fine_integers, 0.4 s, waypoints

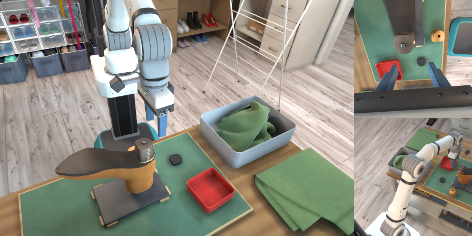R 670 -18 245, 1 0 -100, -99 -14 -1, 63. Camera 1139 -157 679, -70 30 -64, 37 93 3
67006,-1807,24533,-23658,20554,-75,6256

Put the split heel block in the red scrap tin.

69261,-5793,21618,-23667,20570,-100,6256
